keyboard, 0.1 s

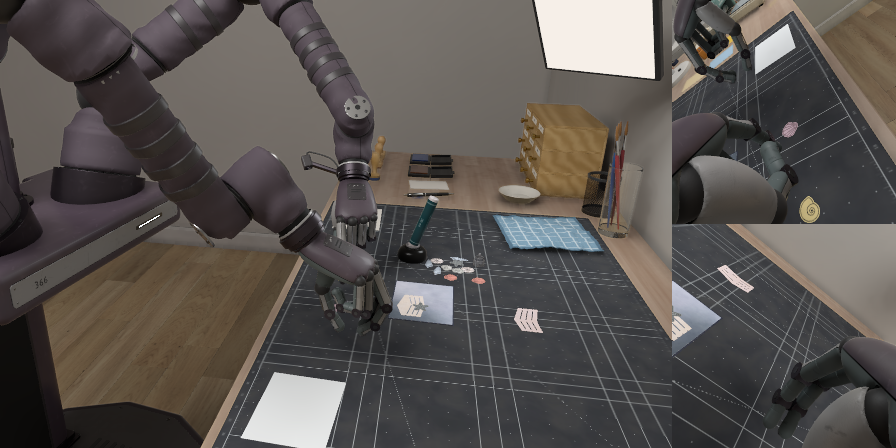R 29 448 734, 8 100 0, 98 -8 -16, 18, tips 15 26 139, 24 59 141, 6 59 140, -9 32 70, -22 32 63. L 26 471 1001, 0 100 0, -2 0 100, 0, tips 32 -81 96, 22 -121 138, 5 -32 67, -9 -30 61, -19 -23 65. Camera 509, 1 37 93, 100 -2 0

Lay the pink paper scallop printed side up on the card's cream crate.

L> a4 f4 s11 thumb 0 0 -1 little -1 -1 -2
